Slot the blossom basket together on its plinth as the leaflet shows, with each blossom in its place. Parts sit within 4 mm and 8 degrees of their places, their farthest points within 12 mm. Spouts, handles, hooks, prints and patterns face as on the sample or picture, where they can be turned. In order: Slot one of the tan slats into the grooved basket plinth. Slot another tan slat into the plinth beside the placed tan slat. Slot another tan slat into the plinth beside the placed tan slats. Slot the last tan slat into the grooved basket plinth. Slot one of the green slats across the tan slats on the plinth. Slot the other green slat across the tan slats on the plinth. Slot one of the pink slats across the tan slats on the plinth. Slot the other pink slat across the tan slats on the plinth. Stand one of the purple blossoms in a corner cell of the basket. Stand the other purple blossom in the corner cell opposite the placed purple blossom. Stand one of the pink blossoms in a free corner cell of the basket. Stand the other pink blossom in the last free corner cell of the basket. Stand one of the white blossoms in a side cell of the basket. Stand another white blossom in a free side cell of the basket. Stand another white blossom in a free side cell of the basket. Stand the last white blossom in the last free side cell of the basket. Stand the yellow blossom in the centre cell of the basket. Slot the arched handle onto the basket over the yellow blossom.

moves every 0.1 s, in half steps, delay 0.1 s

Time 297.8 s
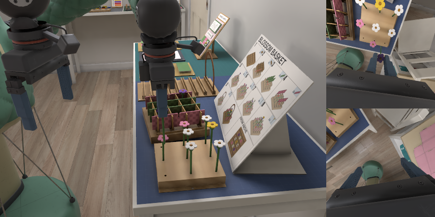C530 R441568369500600500475500403110e323489328 L494580393501600500511500401019e457514515

L493502623501494502500e516490606
L494508621500492500500e512496603
L493512623500492500500e511500603
L493512619500494500500e507502600
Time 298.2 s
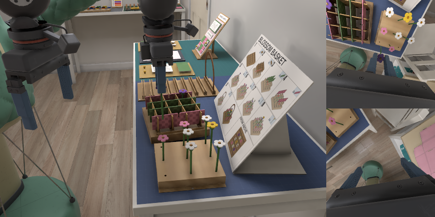C530 R441568369500600500475500403110e323489328 L493579417500600500516500401019e459508539

L493520612501494502500e505508590
L494534599501494502500e507518577
L497550568e510528548
L497554531
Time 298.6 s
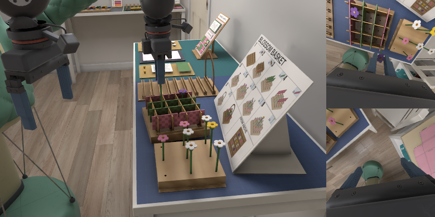C530 R441568369500600500475500403110e323489328 L492584439500600499521499402020e459508561

L497546510
L499528503
L498510501
hold
